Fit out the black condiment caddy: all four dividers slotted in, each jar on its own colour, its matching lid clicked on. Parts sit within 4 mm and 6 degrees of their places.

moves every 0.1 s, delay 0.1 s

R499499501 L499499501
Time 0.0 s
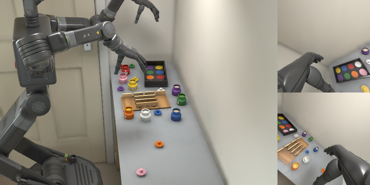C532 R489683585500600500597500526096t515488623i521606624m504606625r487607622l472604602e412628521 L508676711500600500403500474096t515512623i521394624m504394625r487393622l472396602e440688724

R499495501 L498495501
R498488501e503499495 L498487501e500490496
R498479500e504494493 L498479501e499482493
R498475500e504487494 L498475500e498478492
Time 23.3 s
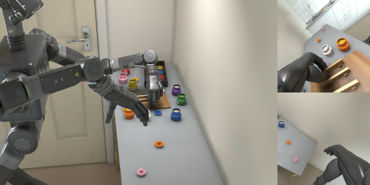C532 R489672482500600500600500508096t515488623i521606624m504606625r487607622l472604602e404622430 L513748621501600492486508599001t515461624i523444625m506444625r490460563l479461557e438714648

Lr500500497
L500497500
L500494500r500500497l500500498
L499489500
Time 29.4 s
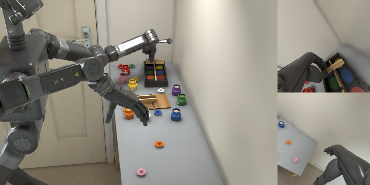C532 R489672482500600500600500508096t515488623i521606624m504606625r487607622l472604602e404622430 L515736714497600507502507400001t515461624i523445625m506445625r490457556l478458551e445701653

L498501500501499501500
L497504501502498502500
L497506500
L499506500
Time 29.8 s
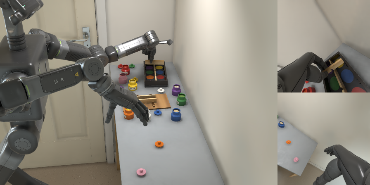C532 R489672482500600500600500508096t515488623i521606624m504606625r487607622l472604602e404622430 L514737714495599509504509400001t515461624i523445625m506445625r490457556l478458551e445701653

L500504500
L500502500
L499503500500500497500
L497505500500500494500
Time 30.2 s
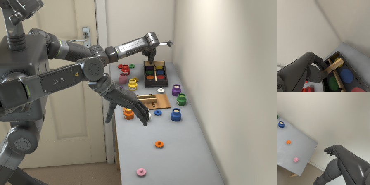C532 R489672482500600500600500508096t515488623i521606624m504606625r487607622l472604602e404622430 L514739714495599509504509400001t515461624i523445625m506445625r490457556l478458551e445701652

L497504500500500495500
hold
hold
L498503500499500500500
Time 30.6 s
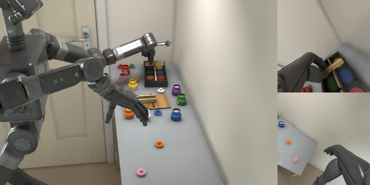C532 R489672482500600500600500508096t515488623i521606624m504606625r487607622l472604602e404622430 L514740714501600509504509401001t515461624i523445625m506445625r490457556l478458551e442705653

hold
L498503501
hold
hold
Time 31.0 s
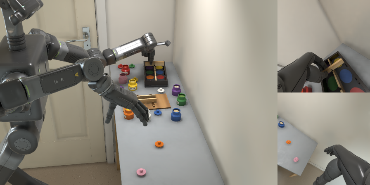C532 R489672482500600500600500508096t515488623i521606624m504606625r487607622l472604602e404622430 L514740714501600509504509400001t515461624i523445625m506445625r490457556l478458551e442705653

hold
hold
L499501500t501488496m500506497
L499498500
L499497501499501502500
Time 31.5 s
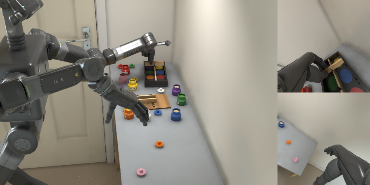C532 R489672482500600500600500508096t515488623i521606624m504606625r487607622l472604602e404622430 L514739714501600509504509400001t515461624i523445625m507445625r490457556l478458551e442705653

L499495502497501504500
L500494502496502504500
L500494501497502504500
hold
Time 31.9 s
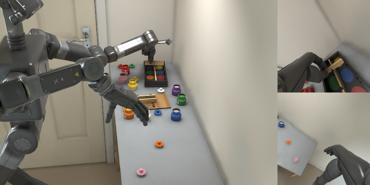C532 R489672482500600500600500508096t515488623i521606624m504606625r487607622l472604602e404622430 L514738714496600505501505400001t515461624i523445625m507445625r490457556l478458551e444702653

hold
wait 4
L500499501499500500500
L500500501
L500502501499500501500
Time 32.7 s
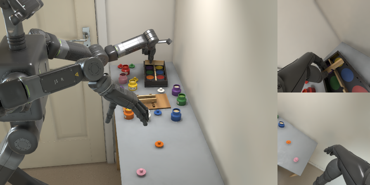C532 R489672482500600500600500508096t515488623i521606624m504606625r487607622l472604602e404622430 L514738714495600504501504400001t515461624i523445625m507445625r490457556l478458551e445700654

L500505500
L500504500
L500502500500500499500
L499503500500500496500
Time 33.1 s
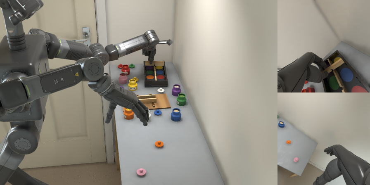C532 R489672482500600500600500508096t515488623i521606624m504606625r487607622l472604602e404622430 L514739714494600503501503400001t515461624i523445625m507445625r490457556l478458551e446699653

L498505500500500493500
L497504500t500488496i499506498m499506497
hold
hold
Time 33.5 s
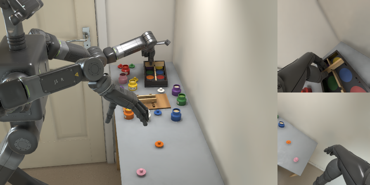C532 R489672482500600500600500508096t515488623i521606624m504606625r487607622l472604602e404622430 L514741714500600503501503400001t515461624i523445625m507445625r490457556l478458551e443704654

L499499500500500500500
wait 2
Lt500491497i500505498m500504498
Lt500497499i500502499m500502499
Lt500501500i500499500m500499500
Lt500501500i499498500m500499500
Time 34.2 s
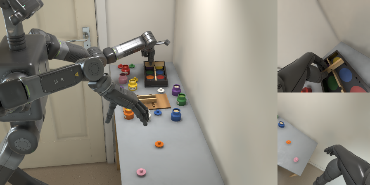C532 R489672482500600500600500508096t515488623i521606624m504606625r487607622l472604602e404622430 L514741714501600503501503400002t515462624i524445625m507445625r490457556l478458551e442704654

Lt500502500i499498500m500498500
Lt500502500i500497500m500497500
Lt500503500i500497500m500496500
Lt500503500r500501502l500501501
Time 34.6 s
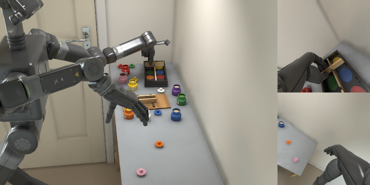C532 R489672482500600500600500508096t515488623i521606624m504606625r487607622l472604602e404622430 L514741714500600503501503400008t515465625i523442625m507442625r490457556l478458551e442704654

Lr500504504l501503503
Lr500501505l500501504
L500498500i501499500r500501503l500501503
L500491500r500499504
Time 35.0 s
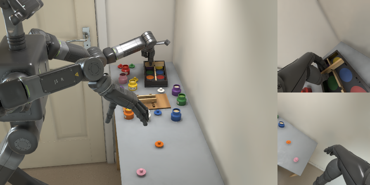C532 R489672482500600500600500508096t515488623i521606624m504606625r487607622l472604602e404622430 L514741714500600503501503400012t515467625i523440625m507439625r490459560l478460554e442704654

L500485500l500500503
L505484497497500500500r500499503
L510489494493500500500r500500502l500499503
L514495492492499500500l501500502
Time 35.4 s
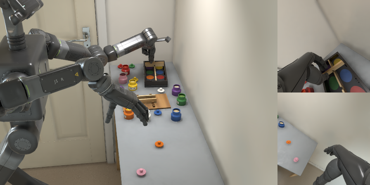C532 R489672482500600500600500508096t515488623i521606624m504606625r487607622l472604602e404622430 L515736714500600500501500400013t515467625i524439625m507439625r490458564l478460558e444702654

L513502494493499500500r500501501
L508507496495499500500r500501501
L502510499l500501501
L499513499
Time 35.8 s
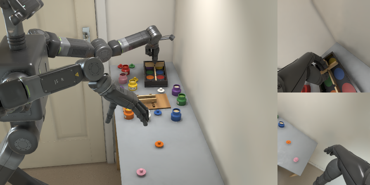C532 R489672482500600500600500508096t515488623i521606624m504606625r487607622l472604602e404622430 L520737711500600491502491400012t515467625i524440625m507439625r490459565l479460559e450692653

L498515500
L498515500
L499514500m500499501
L499510500i499499501
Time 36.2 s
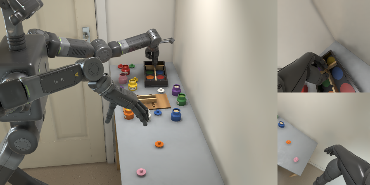C532 R489672482500600500600500508096t515488623i521606624m504606625r487607622l472604602e404622430 L520742711501600491502491400012t515467625i524440625m507440625r490460566l478461560e450693653

hold
Li500497502
Lm500498501
L498506499t500502500i501494501m500496501
L499502500
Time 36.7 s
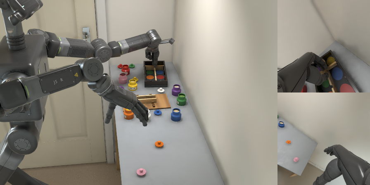C532 R489672482500600500600500508096t515488623i521606624m504606625r487607622l472604602e404622430 L520742711501600492502492400012t515467625i523441625m506440625r490460566l478461560e450692653

L499496501i501493501m500496501
L499487501i501494501
L499481500500501500500t500498500i500499500m500500499
L499483495500506500500i500504499m500503499
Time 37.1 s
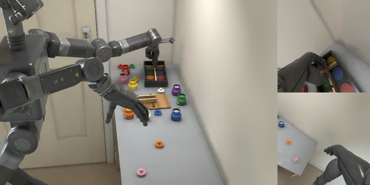C532 R489672482500600500600500508096t515488623i521606624m504606625r487607622l472604602e404622430 L520740711501600491502491400019t515469625i524434626m506436626r490460566l478461560e450692653

L498490489501512500500
L497495484501516500500i500504500m500502500
L497498482501518500500i500502500m500501500
L497499481501520500500
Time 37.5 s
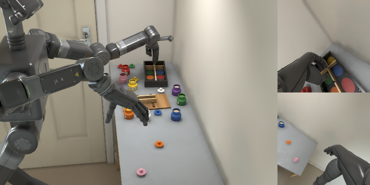C532 R489672482500600500600500508096t515488623i521606624m504606625r487607622l472604602e404622430 L520736708499600492488492401014t515467625i524438625m506438625r490460566l478461560e446699652

L498499481501520499500
L497499481500520499500
L497499481500520500500
L497499481501520500500e485513504
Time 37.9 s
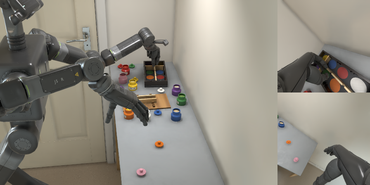C532 R489672482500600500600500508096t515488623i521606624m504606625r487607622l472604602e404622430 L519736700498600494461494408013t515467625i524439625m506439625r490460566l478461560e440709652

L498499481501520499500
L497499482501519499500
L497500482500519499500
L497500481500520499500
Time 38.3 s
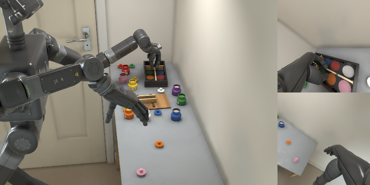C532 R489672482500600500600500508096t515488623i521606624m504606625r487607622l472604602e404622430 L518736692497600497437496423013t515467625i524439625m506439625r490460566l478461560e434715653

L498499481500520499500
L498499482500520499500
L498499482500520499500
L497499482500519499500
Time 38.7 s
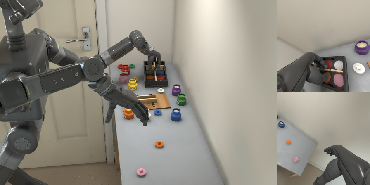C532 R489672482500600500600500508096t515488623i521606624m504606625r487607622l472604602e404622430 L517736684498600498417497444013t515467625i524439625m506439625r490460566l478461560e429718654

L497499481500519499500
L497500481500520499500
L497500481500520499500
L498499482500520499500
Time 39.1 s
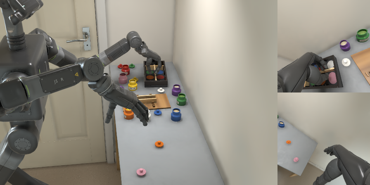C532 R489672482500600500600500508096t515488623i521606624m504606625r487607622l472604602e404622430 L516736676499600499405498470013t515467625i524439625m506439625r490460566l478461560e425720655

L498499481500520499500
L497500482500520499500
L497500482500519499500
L498499482499519499500
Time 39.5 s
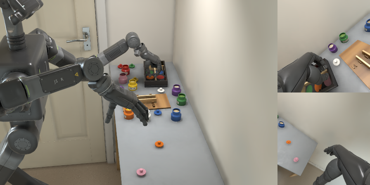C532 R489672482500600500600500508096t515488623i521606624m504606625r487607622l472604602e404622430 L516736668500600500400500498013t515467625i524439625m506439625r490460566l478461560e423720656

L498499481499520499500
L498499482499520499500
L497499481500520499500
L497499481500520499500
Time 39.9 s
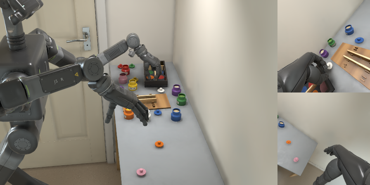C532 R489672482500600500600500508096t515488623i521606624m504606625r487607622l472604602e404622430 L515736661501600499403501526013t515467625i524439625m506439625r490460566l478461560e423720657

L497500482499520499500
L498500482499519499500
L498499482499519499500
L498499481499520499500
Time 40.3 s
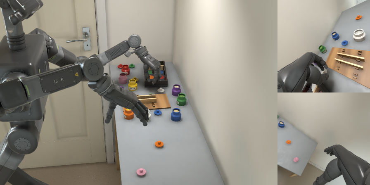C532 R489672482500600500600500508096t515488623i521606624m504606625r487607622l472604602e404622430 L514736653502600499415503552013t515467625i524439625m506439625r490460566l478461560e425719657

L497500481499520500500
L498499481499520500500
L498499482499520499500
L497499482498520499500
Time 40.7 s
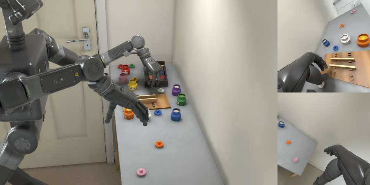C532 R489672482500600500600500508096t515488623i521606624m504606625r487607622l472604602e404622430 L513736645503600497433504574013t515467625i524439625m506439625r490460566l478461560e428717656

L497499482498520500500
L498499482499519500500
L498500482499519499500
L498501482499519499500
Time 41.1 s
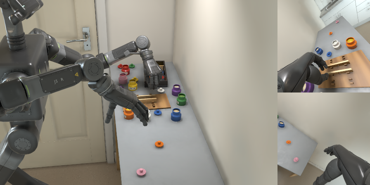C532 R489672482500600500600500508096t515488623i521606624m504606625r487607622l472604602e404622430 L513736637502600494456506590013t515467625i524439625m506439625r490460566l478461560e433714654

L497502483499519500500
L498505486499516500500
L498510489499512500500
L499512495
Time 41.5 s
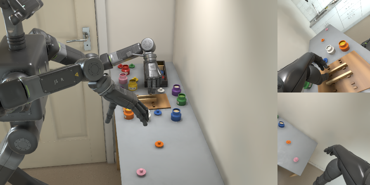C532 R489672482500600500600500508096t515488623i521606624m504606625r487607622l472604602e404622430 L512737630501600493481508598013t515467625i524439625m506439625r490460566l478461560e438712651

L499510498500502500500
L499506501
hold
hold
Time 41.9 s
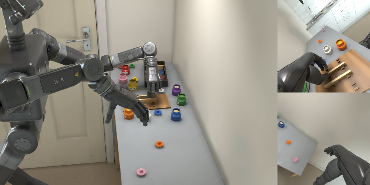C532 R489672482500600500600500508096t515488623i521606624m504606625r487607622l472604602e404622430 L512741629501600492487508599013t515467625i524439625m506439625r490460566l478461560e438712650

hold
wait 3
L499507500
L499514499500499500500t500497500i500503500m500502500
L499516499t500494500i500505500m500505500
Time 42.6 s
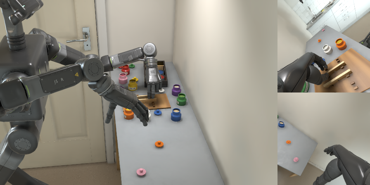C532 R489672482500600500600500508096t515488623i521606624m504606625r487607622l472604602e404622430 L512743629501600492487508599013t515467625i524440625m506439625r490460566l478461560e438712650

L499512500i500505500
L500507500t500494500i500506500m500505500
Lt500499500i500503500m500505500
Lt500497499m500501500
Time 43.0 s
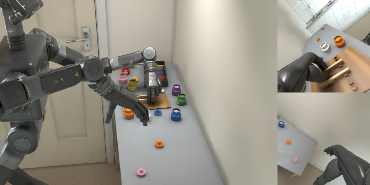C532 R489672482500600500600500508096t515488623i521606624m504606625r487607622l472604602e404622430 L512748628501600492486508599003t515463625i524445626m506444626r490460566l478461560e437714649

L499499500t501491497i499504498m500502498l501500499
Lt502485495i498505498m499503498r500500497l501500497
Lt502484494i498507497m499505497
Lm499506497r500500497l501500497
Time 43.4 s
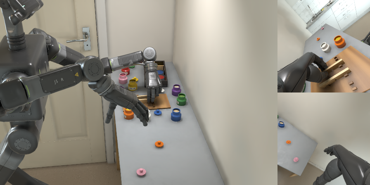C532 R489672482500600500600500508096t515488623i521606624m504606625r487607622l472604602e404622430 L512748628501600492486508599002t515461625i524445626m506444625r490460564l479461558e437714649

Lm500506497r500500497l501500497
Lt502486495
L500497500r500500497l500500498
L500494500r500500497l500500498
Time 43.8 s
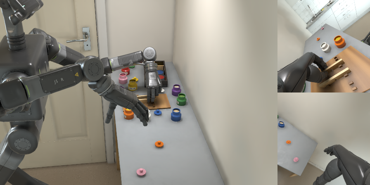C532 R489672482500600500600500508096t515488623i521606624m504606625r487607622l472604602e404622430 L512748628501600492486508599001t515461624i524445626m506445625r491460561l480461555e437714649

L499489500
L499485500t501486495r499499498l500499498
L500481500
L500478501
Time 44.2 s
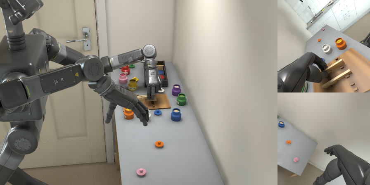C532 R489672482500600500600500508096t515488623i521606624m504606625r487607622l472604602e404622430 L512743628501600492486508599001t515461624i524445626m506444625r490459558l479460552e437713649

L499471504499497500500r500499499l500499499
L500468507499493500500
L500476511500487500500e493496514
L500487514500483500500r500499499l500499499
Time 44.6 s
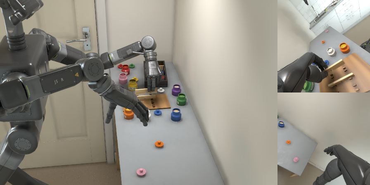C532 R489672482500600500600500508096t515488623i521606624m504606625r487607622l472604602e404622430 L512732630502600492479508597001t515461624i524445626m506444625r490458557l478459551e438711651

L499495517500480500500
L499498517500480500500
L500499517500480500500
L500499517500480500500
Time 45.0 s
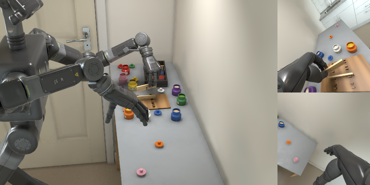C532 R489672482500600500600500508096t515488623i521606624m504606625r487607622l472604602e404622430 L512730636504600493453508588001t514461624i524445626m506444625r490458556l478458551e433712656

L500500516500480499500
L500500517500480499500
L500500517500480500500
L501499517501480500500
